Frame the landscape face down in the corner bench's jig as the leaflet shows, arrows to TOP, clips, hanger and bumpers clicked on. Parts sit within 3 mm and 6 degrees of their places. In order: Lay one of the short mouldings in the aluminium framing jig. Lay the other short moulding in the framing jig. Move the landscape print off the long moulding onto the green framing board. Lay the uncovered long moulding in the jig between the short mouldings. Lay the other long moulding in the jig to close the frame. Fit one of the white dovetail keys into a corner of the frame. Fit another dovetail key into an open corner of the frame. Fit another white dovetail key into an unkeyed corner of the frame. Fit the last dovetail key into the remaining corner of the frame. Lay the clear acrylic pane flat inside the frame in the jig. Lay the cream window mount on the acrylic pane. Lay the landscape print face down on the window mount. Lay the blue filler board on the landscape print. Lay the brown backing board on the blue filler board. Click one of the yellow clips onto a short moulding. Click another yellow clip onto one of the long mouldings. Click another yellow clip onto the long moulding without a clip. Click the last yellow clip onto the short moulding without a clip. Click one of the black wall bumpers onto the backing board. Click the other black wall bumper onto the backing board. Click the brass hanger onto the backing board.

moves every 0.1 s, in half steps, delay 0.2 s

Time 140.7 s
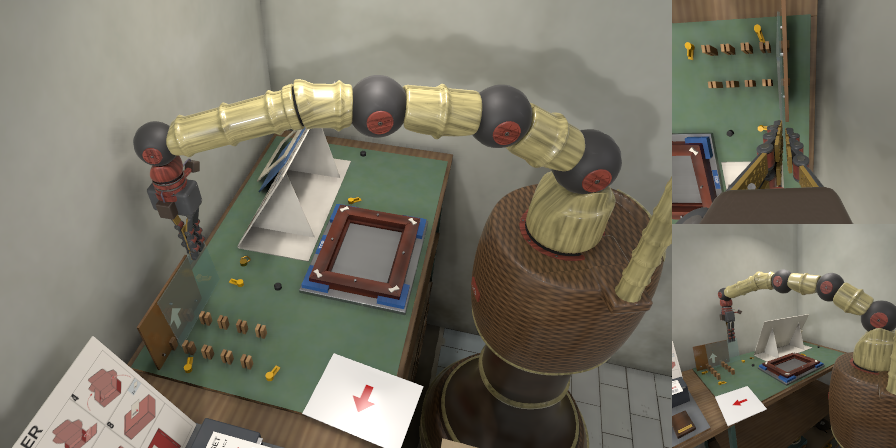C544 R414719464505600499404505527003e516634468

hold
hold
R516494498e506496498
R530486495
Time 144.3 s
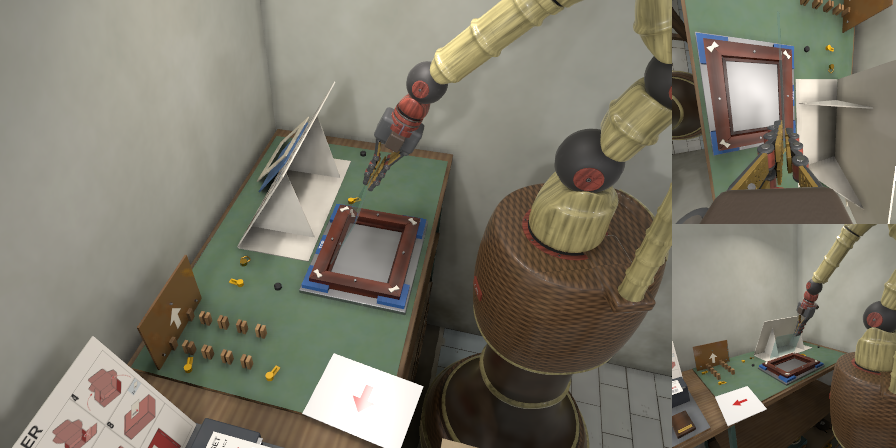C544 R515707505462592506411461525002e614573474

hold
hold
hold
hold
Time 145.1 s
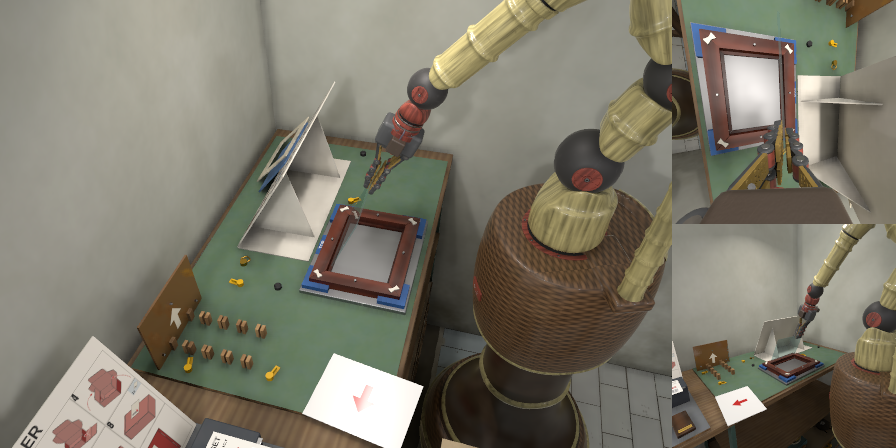C544 R514710505462592506411461525002e612574475

hold
R500496500
hold
hold
hold
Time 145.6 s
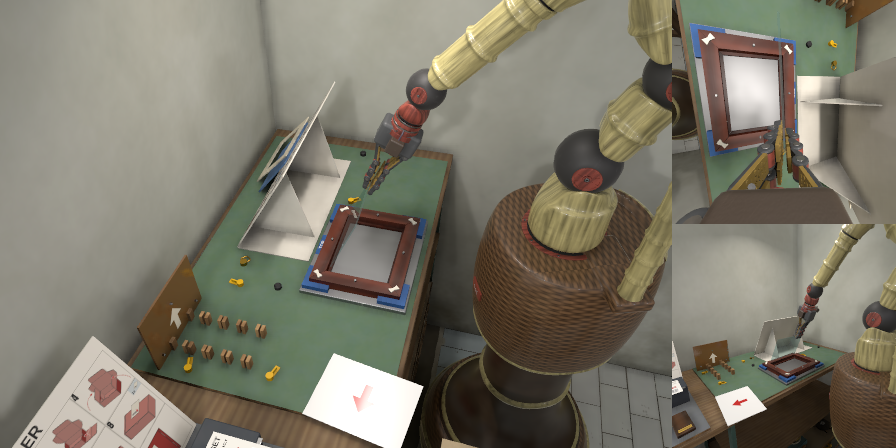C544 R514710505462592506411461525002e611574475

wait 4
R504496501
hold
hold
hold
R502512499
R502526499500502500500
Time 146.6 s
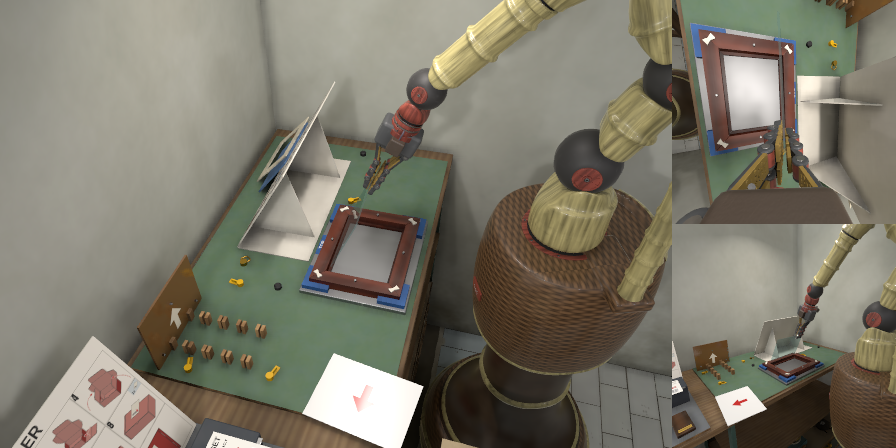C544 R514710505462592506411461525002e612574475

R503524501
R500508506
R501498508
R503496509
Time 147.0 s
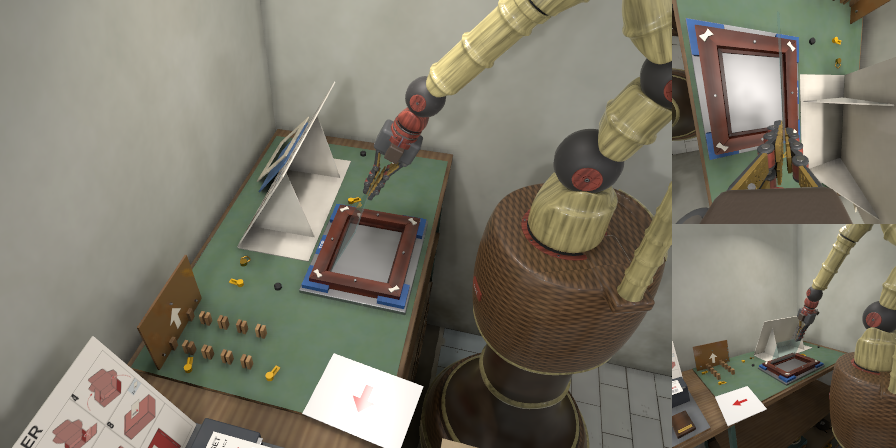C544 R514714505462592507411462526002e609575476

R501498504502502499500
R497498499504504501500
R495504493508504499500
R493508494
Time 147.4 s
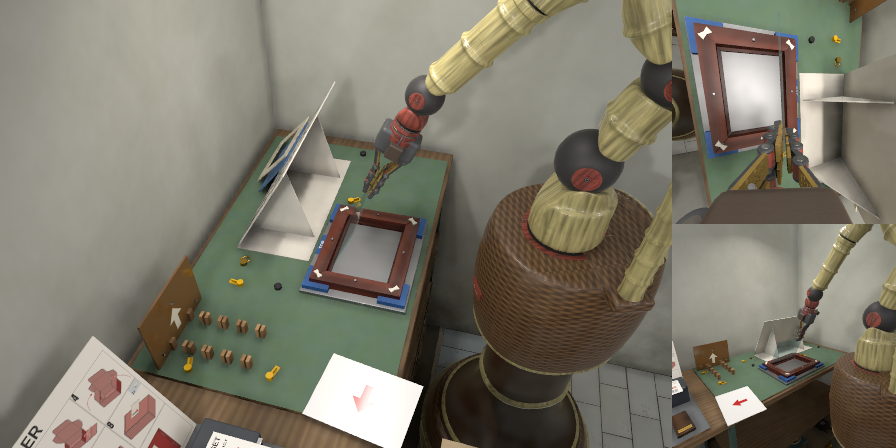C544 R514714506462592508412462526002e608575477

R494512496504500499500
R494512496502500499524
R497508497
hold
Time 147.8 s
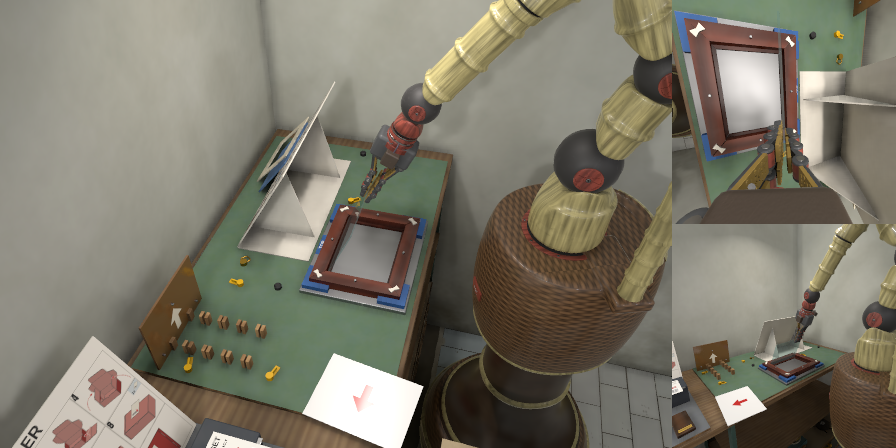C544 R512717505463592511411462526002e604574477

hold
hold
hold
hold
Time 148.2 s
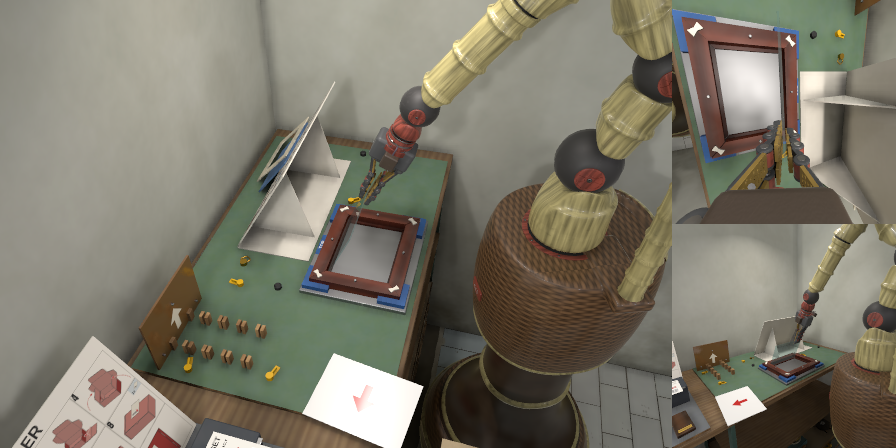C544 R512718504463592512411462526012e603575477

hold
hold
hold
hold
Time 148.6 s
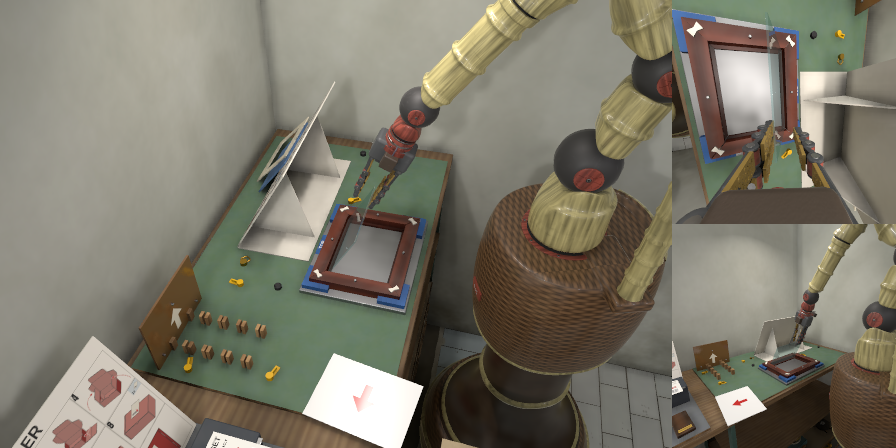C544 R512718504463592511411461526030e603575477

hold
R519506495
R539518490
R557534486
R560542484
R558554485
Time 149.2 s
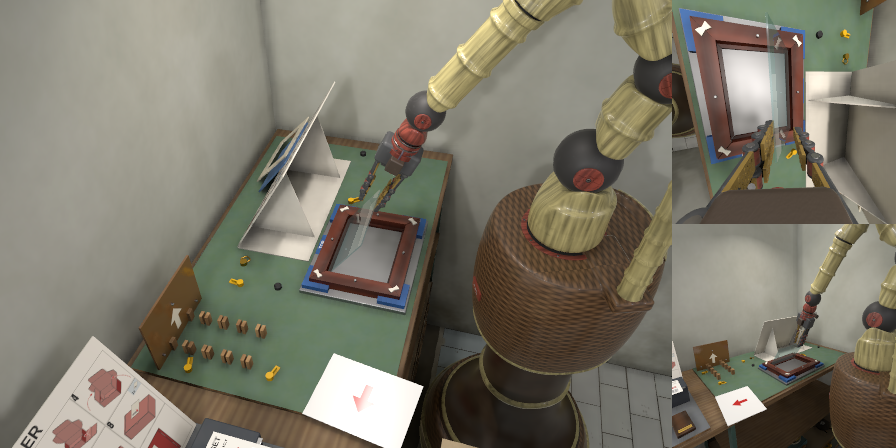C544 R518721503463592512411461526030e605575476

R548558487
R537564491
R528558494
R520542497
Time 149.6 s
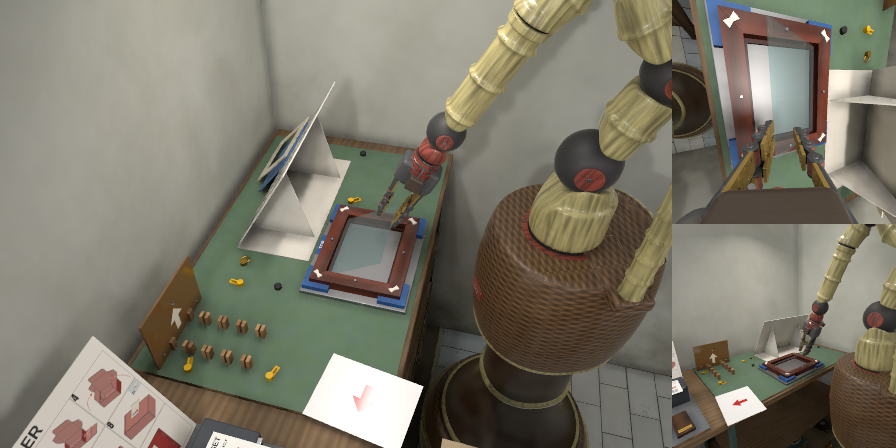C544 R527733500463592511412461526030e603579477

R516522498
R518506498
R520496497
R521480494
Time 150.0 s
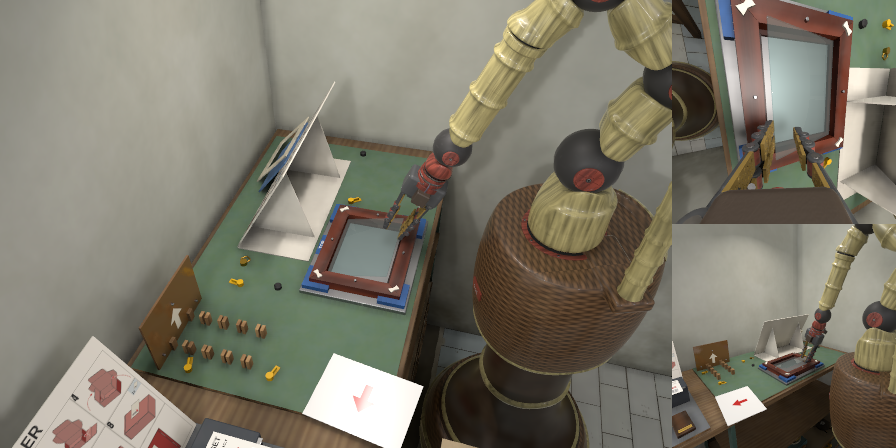C544 R531740499463592511412461526030e603583477

R521466494
R518460496
R516466498
hold
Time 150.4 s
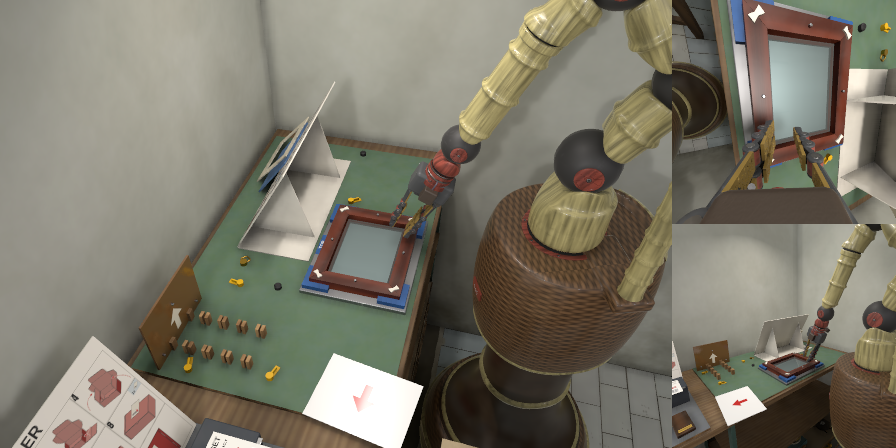C544 R535735498463592511412461526030e612581475

R503492501
hold
hold
hold
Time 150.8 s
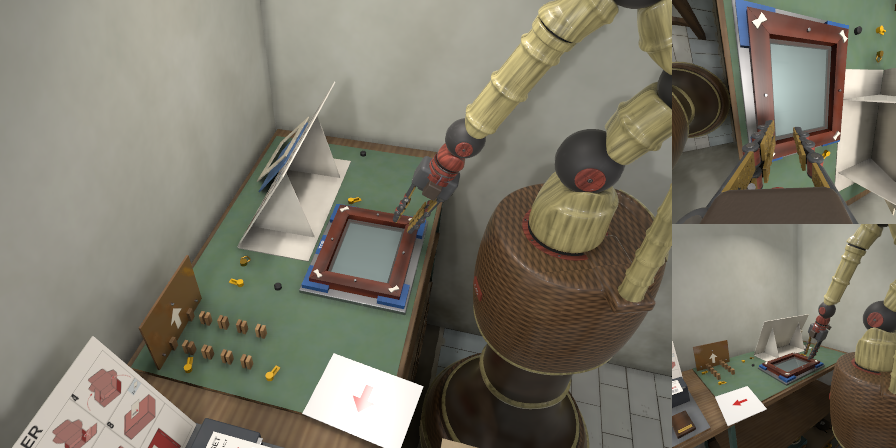C544 R535732497463592512411461526030e614580474

R496478512496510501491
R488456526492520501500e519490495
R475430543487532500500e527484492
R471414553485542499500
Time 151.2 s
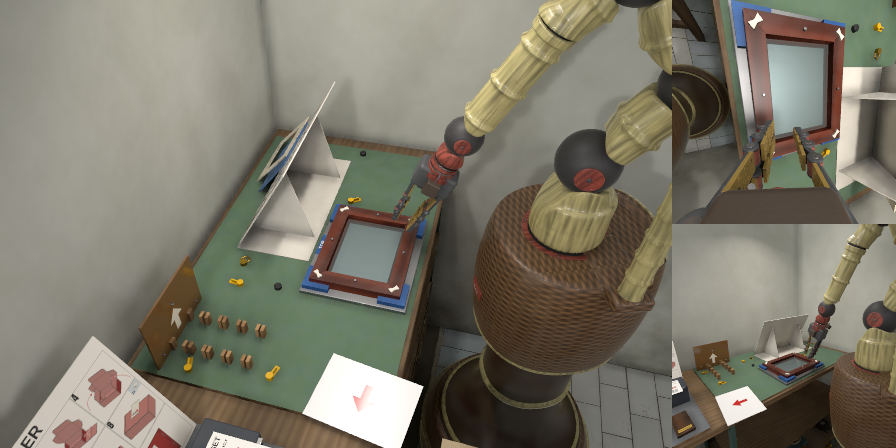C544 R534729500463592512414462532030e616579473

R464400564483548500500
R463396569481552501500
R461394569481552501500
R461394568481554501500
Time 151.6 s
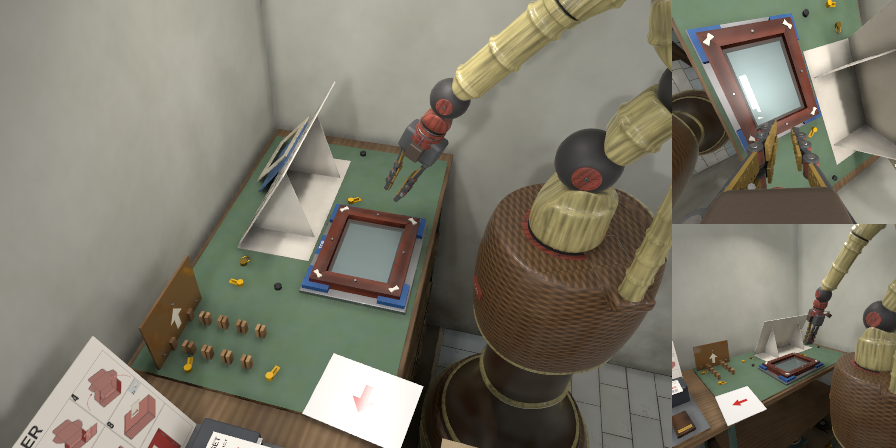C544 R527711511467594511428468562021e620575472

R458400573481558501500
R454408578481562501500
R450424584481566501500
R449442587481570501500
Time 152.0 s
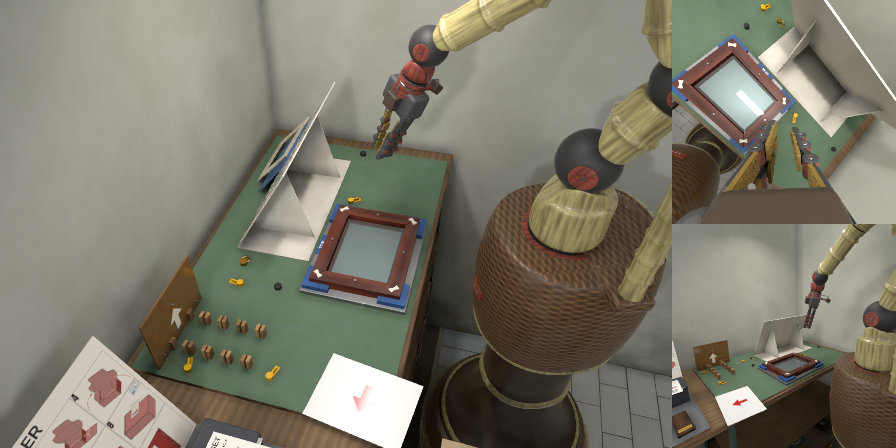C544 R518691525471595510459478588021e617571474

R449460587483572500500
R449472589485574501500
R449484587485574501500
R449490587485574501500
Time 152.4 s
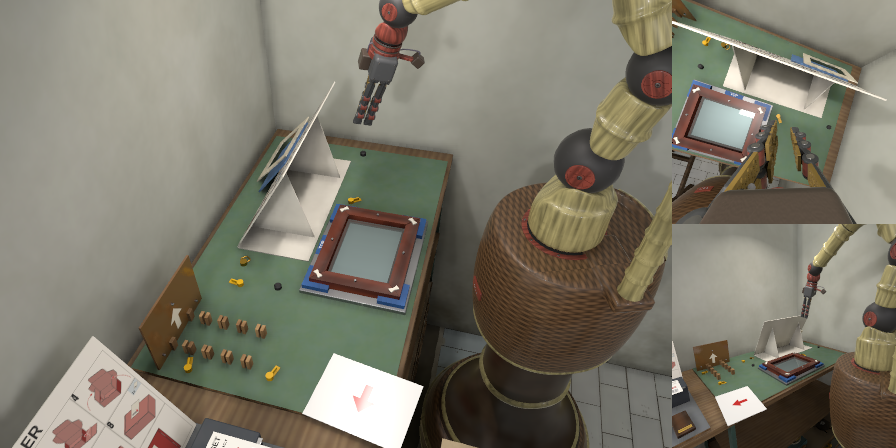C544 R508682542477597511506490599021e603571483

R448496585485572501500
R448496585487574500500
R450498584487574500500
R449496582488574502500
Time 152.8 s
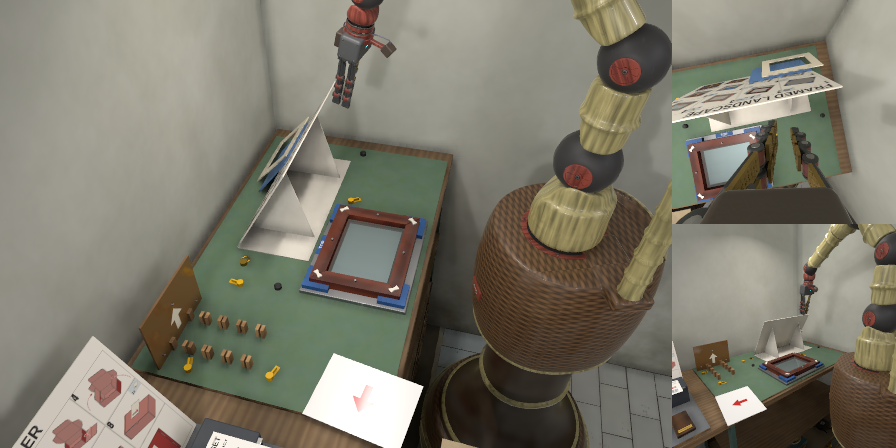C544 R497681560483598510554500584021e588575495

R449496582488572502500
R449496582487572500500
R450498584485574501500
R450504584485574501500
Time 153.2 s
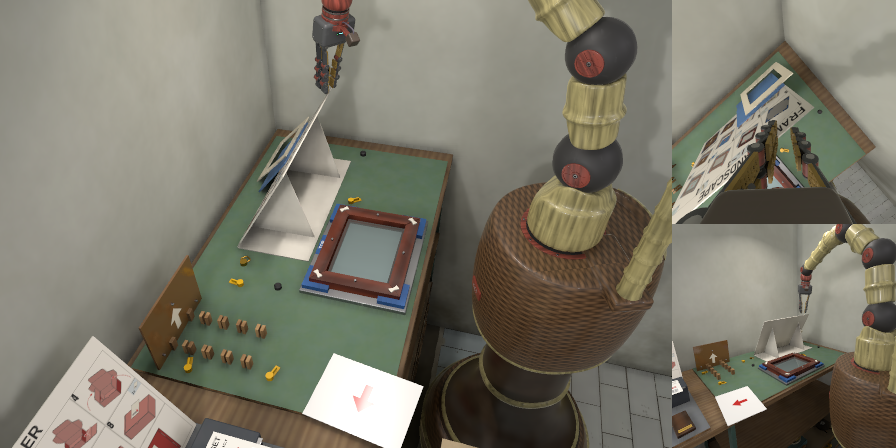C544 R486681577489599508588506547021e573583509

R451522582488572502500
R452546577490568502500
R461578561492556501500
R472602544494542500500
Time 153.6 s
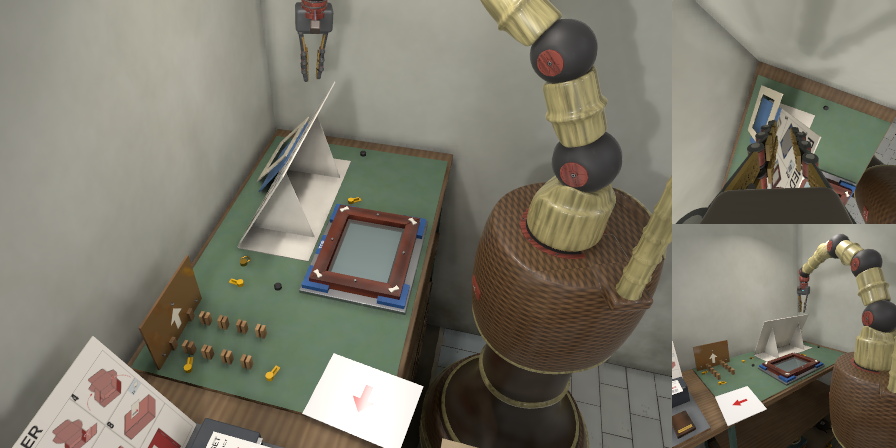C544 R475686594492600503600508498021e560598524

R484612527498528501500
R491606516501518502500
R495588508501510502500
R497570503
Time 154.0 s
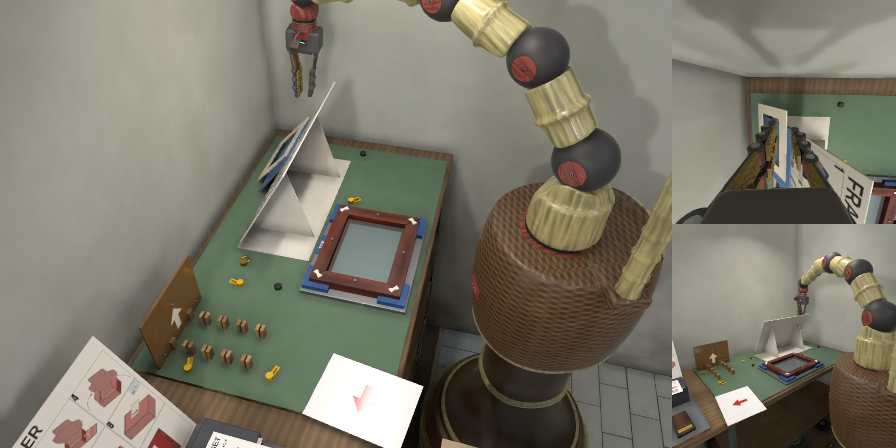C544 R471708602494600501597506475021e552612532

R500552500501502502500
R501540497
R503520497
hold
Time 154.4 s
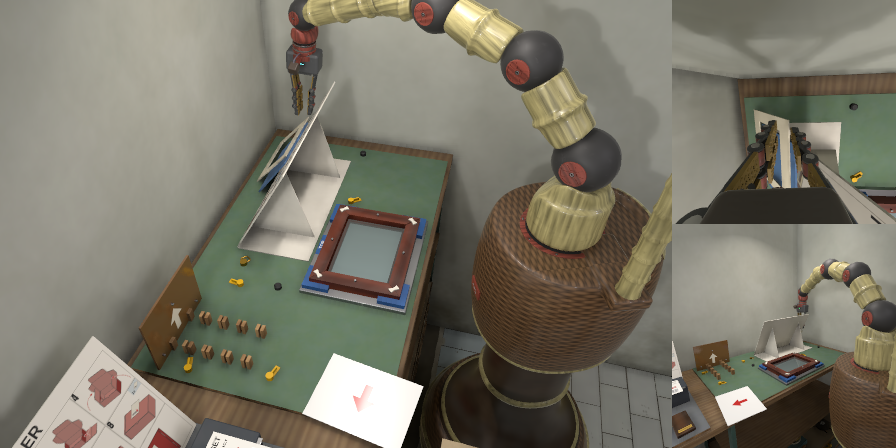C544 R470720603493600501596507472021e550618535

hold
hold
hold
hold
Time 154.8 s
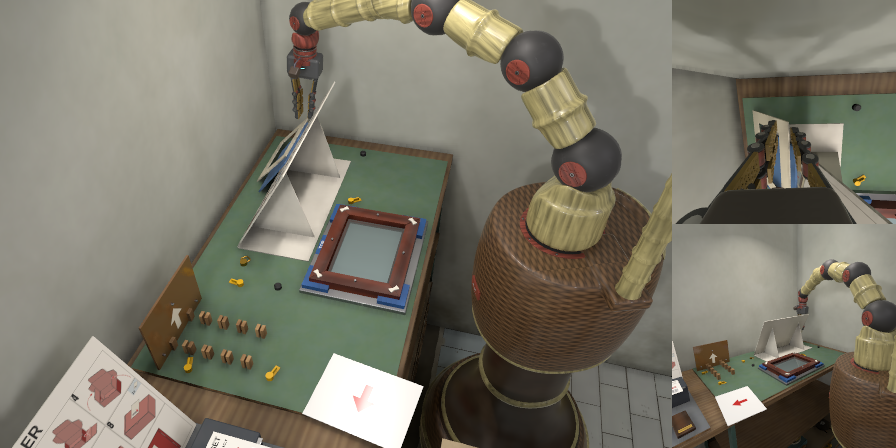C544 R470721603493600501596507473021e550618535

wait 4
R503496497
hold
hold
R508506493502500499500
R511518490
R507524491
R499518496
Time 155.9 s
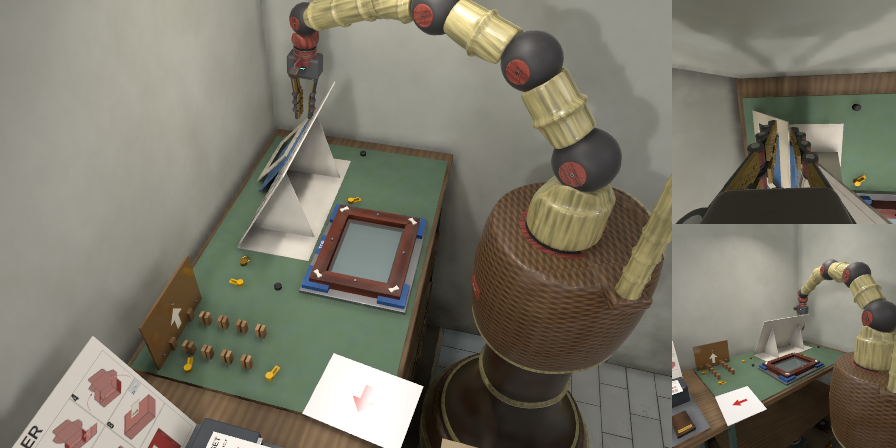C544 R470723602493600502596507473021e550618534

R492514501
R492510501
R496504499
hold
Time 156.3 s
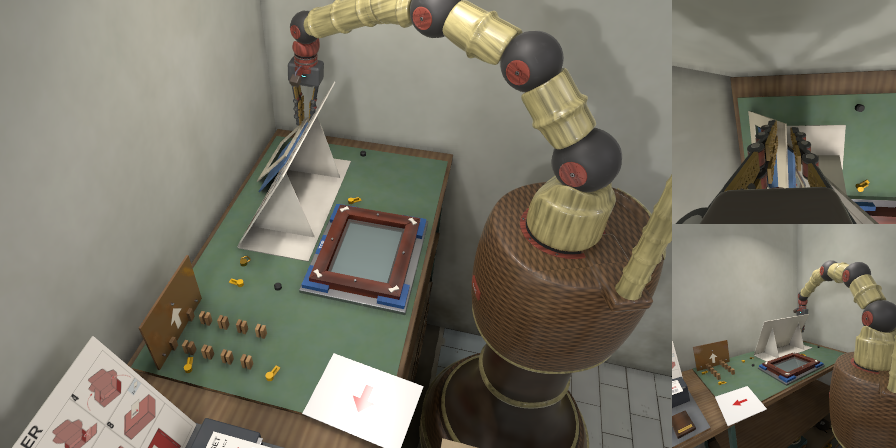C544 R470727602493600502596507473021e548621535

hold
R503496497501500502479
hold
R503496497500500500500
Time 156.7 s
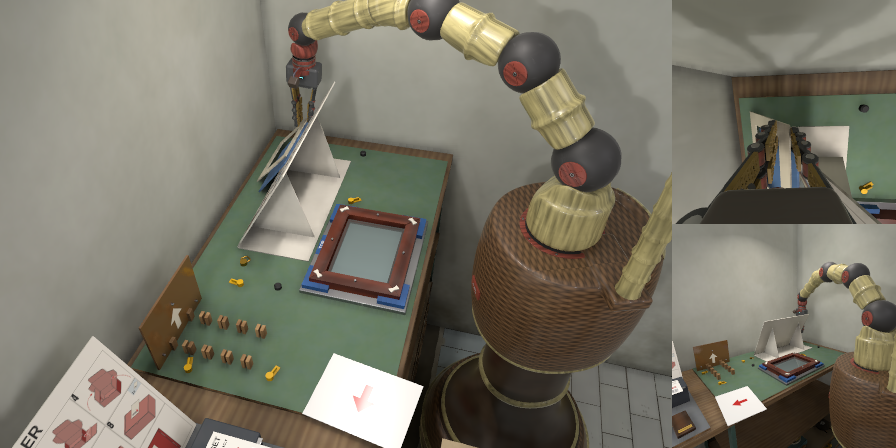C544 R469728602493600502596507473021e548621535

hold
hold
hold
hold
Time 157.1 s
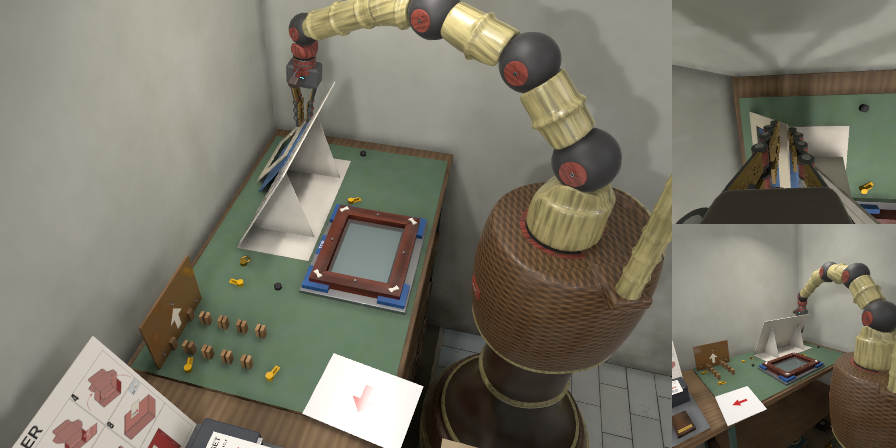C544 R469728602493600502596507473013e548621535

R504500499
hold
hold
R496492499503500508500
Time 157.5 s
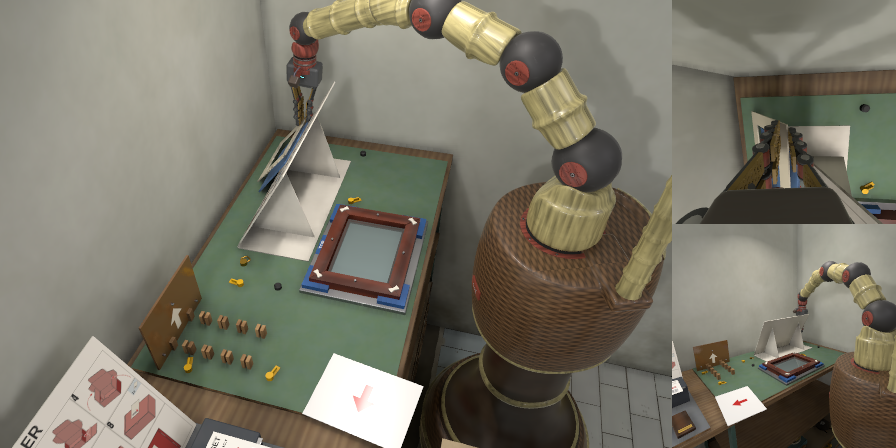C544 R469727602492600503596509473011e549620535

R485480501504500518500
R470472507508500527500
R465468509508500527500
R470456507506500523500
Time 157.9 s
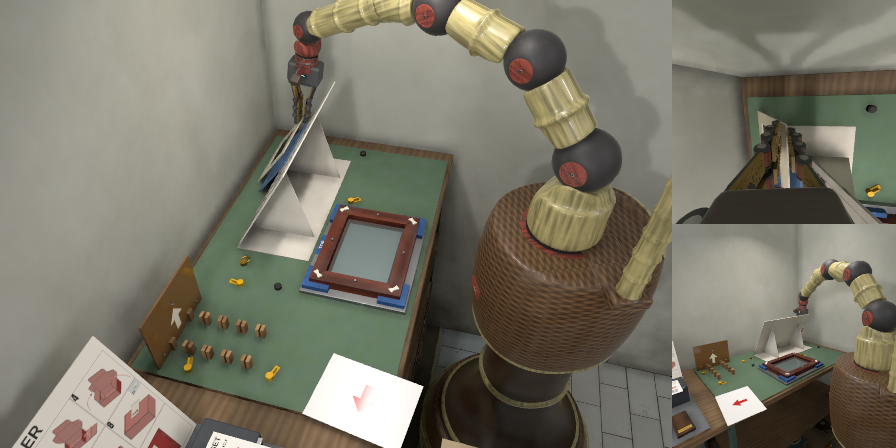C544 R466724603482598505595518473007e552616533

R486448503504500516500
R498446501
R509458497
R509476495
